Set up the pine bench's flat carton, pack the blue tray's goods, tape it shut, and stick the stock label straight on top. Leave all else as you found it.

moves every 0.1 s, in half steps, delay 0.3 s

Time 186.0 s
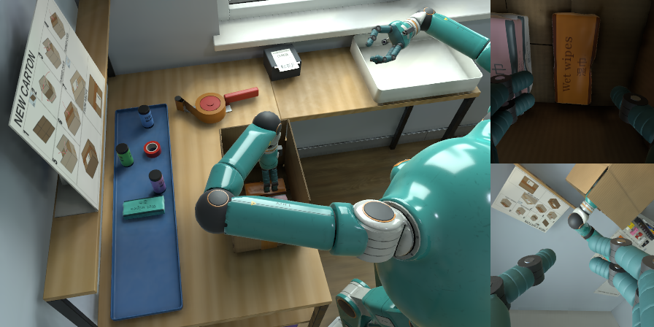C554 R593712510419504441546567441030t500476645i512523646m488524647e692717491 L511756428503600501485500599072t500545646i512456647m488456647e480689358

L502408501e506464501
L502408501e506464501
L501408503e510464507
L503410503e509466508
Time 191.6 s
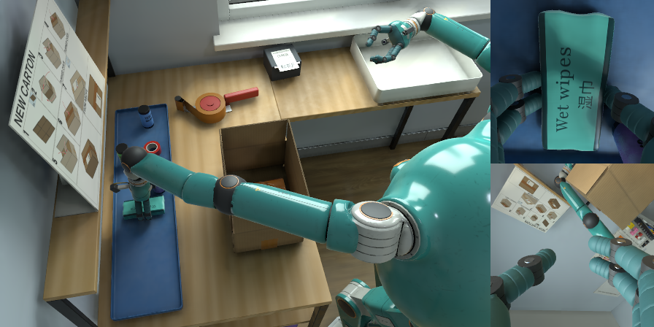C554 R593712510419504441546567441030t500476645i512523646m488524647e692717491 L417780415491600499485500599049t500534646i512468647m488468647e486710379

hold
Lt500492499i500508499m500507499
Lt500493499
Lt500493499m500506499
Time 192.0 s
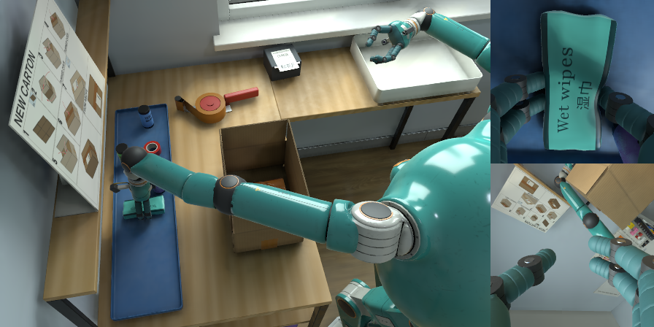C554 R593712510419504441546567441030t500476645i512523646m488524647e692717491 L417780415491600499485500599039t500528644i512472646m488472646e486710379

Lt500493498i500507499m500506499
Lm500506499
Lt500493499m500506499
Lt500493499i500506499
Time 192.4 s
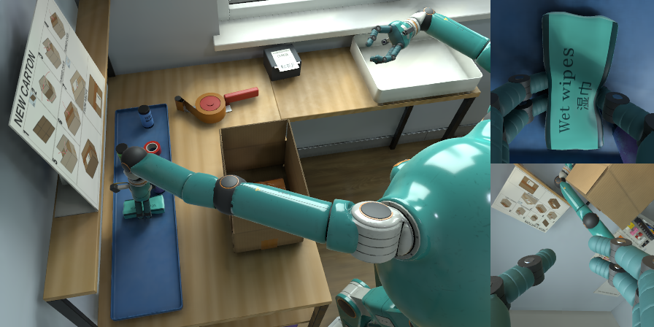C554 R593712510419504441546567441030t500476645i512523646m488524647e692717491 L417780415491600499485500599034t500525645i512475646m488475646e486710379

Lm500505499
hold
L500494500t500496499i500504499m500503499
L506464502t500498500i500503500m500502500
L514432504t500499500i500502500m500501500
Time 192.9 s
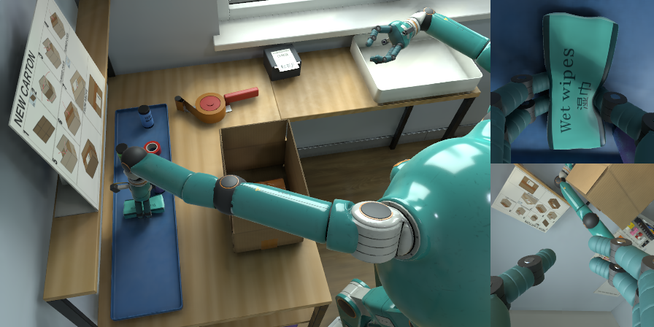C554 R593712510419504441546567441030t500476645i512523646m488524647e692717491 L417780415491600499485500599030t500524645i512476646m488477646e486710379

L525414507i500502500
L539410515501500498500t500498499
L549406523i500502499m500501500
L552408525502500496500t500498499
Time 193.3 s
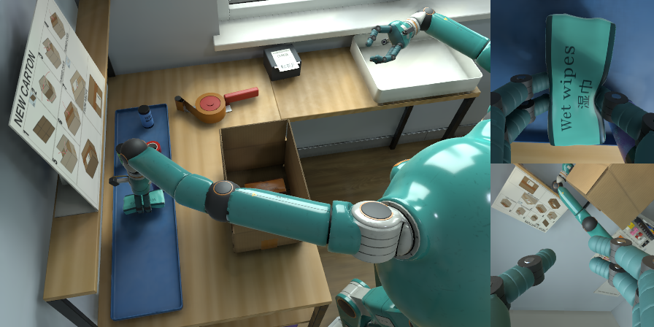C554 R593712510419504441546567441030t500476645i512523646m488524647e692717491 L420767416491600498485500599034t500526646i512475647m488476646e482701369

L553408523
L551410522500500496500t500496499i500503499m500503499
L551410524500500496500t500493499i500505499m500505499
L552410525500500496500t500491498i500507499m500506499
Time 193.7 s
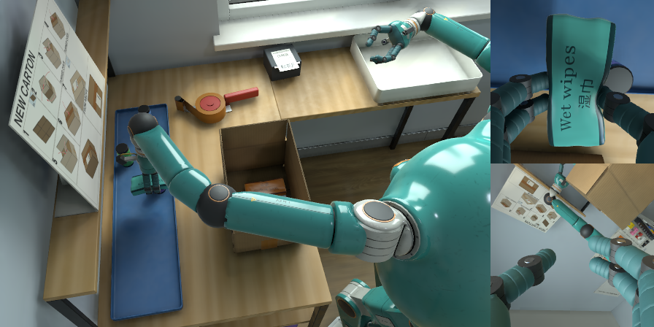C554 R593712510419504441546567441030t500476645i512523646m488524647e692717491 L431747420492600499485500599036t500528646i512474647m488475647e481690361

L559412524502500496500
L567420521502500496500t500495499i500505499m500504499e507460494
L579438515500500496500i500503499m500503499
L594460510t500497499m500502499
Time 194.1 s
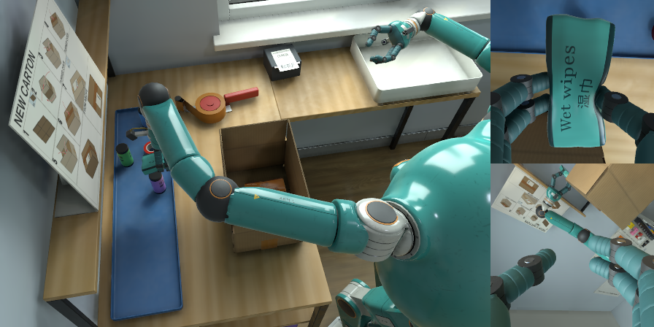C554 R593712510419504441546567441030t500476645i512523646m488524647e692717491 L441730425494600499485500599032t500525645i512476647m488476646e481684361

L602478505t500498500i500502500
L606488502502500496500m500501500
L607494501
L608494501t500497499i500503499
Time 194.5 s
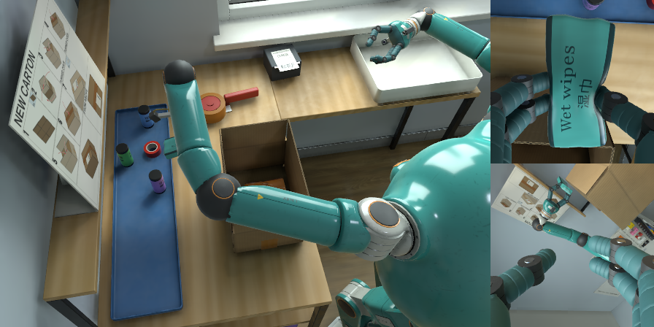C554 R593712510419504441546567441030t500476645i512523646m488524647e692717491 L462718427495600499485500599033t500526646i512476647m488476646e482676357

L610494502500500496500t500497499
L609494504i500502499
L608496501500500496500e504488515
L608496501t500497499e506484520
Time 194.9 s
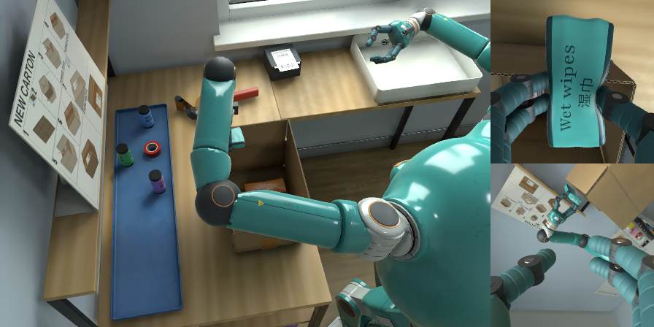C554 R593712510419504441546567441030t500476645i512523646m488524647e692717491 L486716427497600500485500599035t500527646i512475647m488475647e483675355

L582494501502500496500
L539498500
Lm500502500
hold
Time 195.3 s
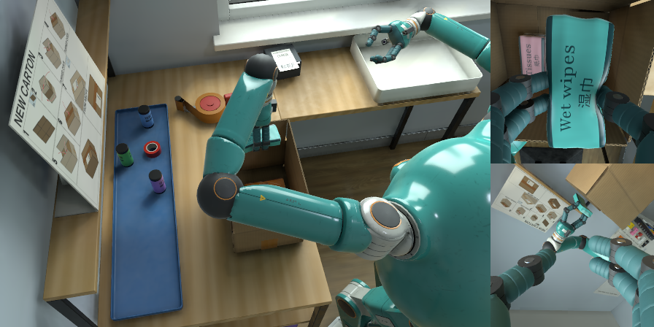C554 R593713510419504441546567441030t500476645i512523646m488524647e692717491 L507716427498600500485500599036t500527646i512474647m488475647e484672358

hold
hold
L502540501
L502582501
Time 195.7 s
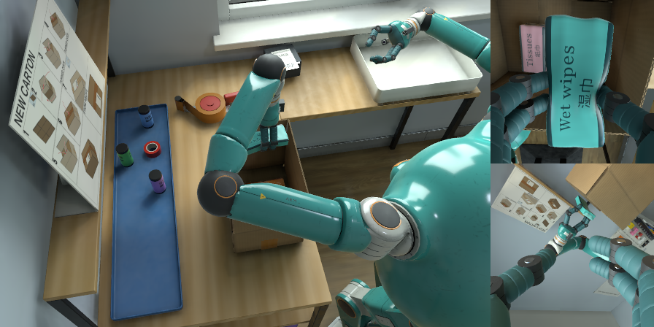C554 R593712510419504441546567441030t500476645i512523646m488524647e692717491 L508715427499600500485500599036t500527646i512474647m488475647e484672358

L500598500
L500596500
L500596500
L500596500e495532502
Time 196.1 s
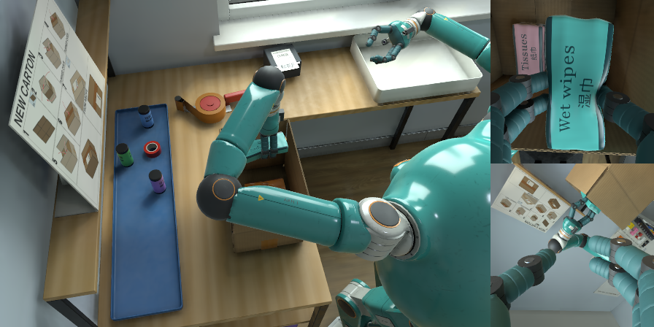C554 R593712510419504441546567441030t500476645i512523646m488524647e692717491 L508729427499600500485500599036t500527646i512474647m488475647e482678358

L501596498
L500594500
L503590499
L501582498
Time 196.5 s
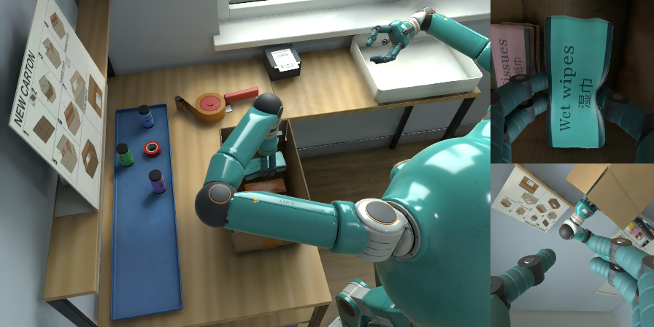C554 R593712510419504441546567441030t500476645i512523646m488524647e692717491 L508748427499600500485500599036t500527646i512474647m488475647e481684358

L500566500
L500546500
L500524500
hold
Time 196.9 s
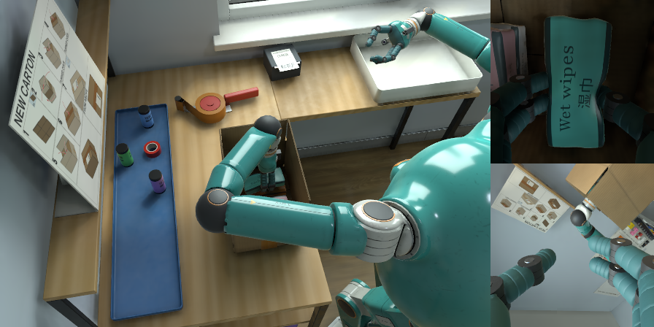C554 R593712510419504441546567441030t500476645i512523646m488524647e692717491 L509768427499600500485500599036t500527646i512474647m488475647e480695360

hold
hold
hold
hold
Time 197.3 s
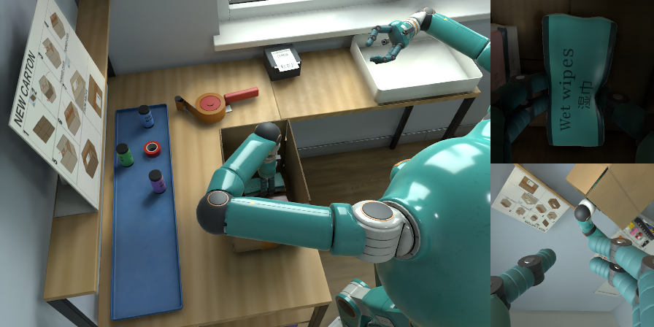C554 R593712510419504441546567441030t500476645i512523646m488524647e692717491 L509772427499600500485500599036t500527646i512474647m488475647e480696360

hold
L500500500499500502500m500502499
Lt500502500i500498500m500497500
Lt500511500i500489500m500488500
Lt500516500i500483500m500483500
Lt500515499i500484499m500484499
